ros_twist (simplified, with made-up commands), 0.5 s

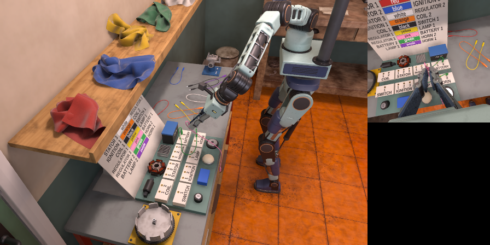R 440 613 981, 59 -2 -81, 3 -100 5, 8. Base. Camera 243 1424 1721, 21 -72 -66, -97 -25 -3

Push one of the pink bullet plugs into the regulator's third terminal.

twist: {linear: {x: 0.099, y: 0.022, z: -0.149}, angular: {x: 0.07, y: -0.01, z: -0.07}}
gripper: {position: 0.000}
cmd_vel: {linear: {x: 0.000, y: 0.000}, angular: {z: 0.000}}
